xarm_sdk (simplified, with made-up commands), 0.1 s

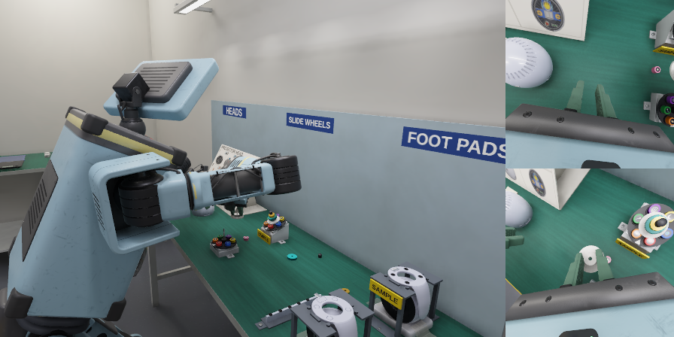R 495 66 112, 45 38 -81, 65 -76 1, 23. L 452 247 94, 49 -8 -87, -16 -99 0, 23. Base. Camera -130 -927 578, 56 79 -24, 82 -57 1
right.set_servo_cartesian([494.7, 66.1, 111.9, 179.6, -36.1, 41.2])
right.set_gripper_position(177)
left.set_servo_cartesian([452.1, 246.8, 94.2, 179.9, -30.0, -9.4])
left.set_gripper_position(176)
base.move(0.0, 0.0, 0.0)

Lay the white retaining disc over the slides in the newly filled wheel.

right.set_servo_cartesian([454.5, 38.0, 119.5, 179.9, -36.0, 42.4])
right.set_gripper_position(132)
left.set_servo_cartesian([451.9, 246.9, 94.5, 180.0, -30.0, -9.4])
